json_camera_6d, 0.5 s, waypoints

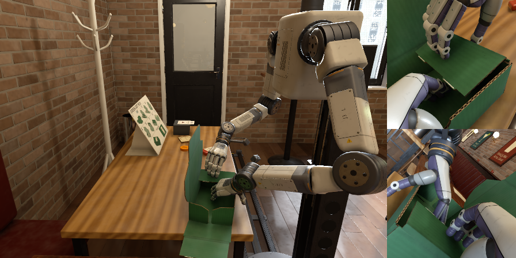R 97 192 1077, -27 96 -6, -19 -11 -98, 50, tips 14 12 124, 21 76 125, 4 77 125, -13 74 122, -28 77 109. L 146 274 1010, 22 75 62, 84 17 -51, 96, tips 15 9 123, 21 -106 124, 4 -107 125, -13 -107 122, -29 -104 102. Base. Camera 1413, 0 -95 -33
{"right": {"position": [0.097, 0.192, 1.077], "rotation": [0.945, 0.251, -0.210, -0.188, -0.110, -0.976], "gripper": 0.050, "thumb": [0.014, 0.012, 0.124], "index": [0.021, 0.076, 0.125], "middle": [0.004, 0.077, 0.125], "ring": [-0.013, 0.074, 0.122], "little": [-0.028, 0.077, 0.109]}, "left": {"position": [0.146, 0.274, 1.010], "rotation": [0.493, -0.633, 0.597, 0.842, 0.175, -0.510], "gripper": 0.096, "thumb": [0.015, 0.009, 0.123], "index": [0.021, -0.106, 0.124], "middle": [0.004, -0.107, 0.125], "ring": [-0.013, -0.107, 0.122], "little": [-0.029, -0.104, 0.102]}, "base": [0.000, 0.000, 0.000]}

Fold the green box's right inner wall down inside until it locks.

{"right": {"position": [0.092, 0.197, 1.073], "rotation": [0.945, 0.247, -0.215, -0.190, -0.120, -0.974], "gripper": 0.035, "thumb": [0.016, 0.023, 0.124], "index": [0.021, 0.076, 0.125], "middle": [0.004, 0.077, 0.125], "ring": [-0.013, 0.074, 0.122], "little": [-0.028, 0.077, 0.109]}, "left": {"position": [0.157, 0.296, 1.017], "rotation": [0.462, -0.674, 0.577, 0.815, 0.067, -0.575], "gripper": 0.096, "thumb": [0.013, 0.008, 0.123], "index": [0.021, -0.105, 0.124], "middle": [0.004, -0.107, 0.125], "ring": [-0.018, -0.090, 0.126], "little": [-0.028, -0.105, 0.102]}, "base": [0.000, 0.000, 0.000]}
